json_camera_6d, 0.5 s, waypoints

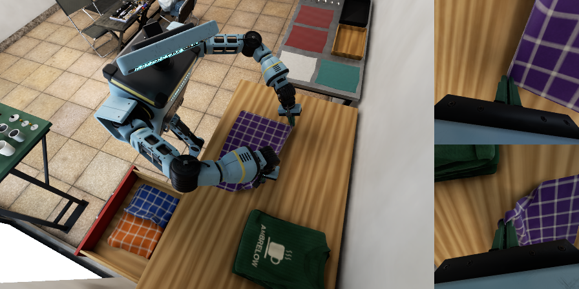R 201 157 985, 7 51 86, -95 -22 21, 3. L 421 -116 1219, 37 70 61, -82 -6 56, 2. Base. Camera 1852, -5 -51 -86
{"right": {"position": [0.201, 0.157, 0.985], "rotation": [-0.298, 0.828, -0.474, -0.952, -0.224, 0.207], "gripper": 0.003}, "left": {"position": [0.421, -0.116, 1.219], "rotation": [-0.431, 0.712, -0.554, -0.824, -0.062, 0.563], "gripper": 0.002}, "base": [0.000, 0.000, 0.000]}

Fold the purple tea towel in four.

{"right": {"position": [0.241, 0.188, 1.018], "rotation": [-0.293, 0.827, -0.479, -0.943, -0.166, 0.289], "gripper": 0.004}, "left": {"position": [0.427, -0.124, 1.221], "rotation": [-0.431, 0.713, -0.553, -0.824, -0.062, 0.563], "gripper": 0.004}, "base": [0.000, 0.000, 0.000]}
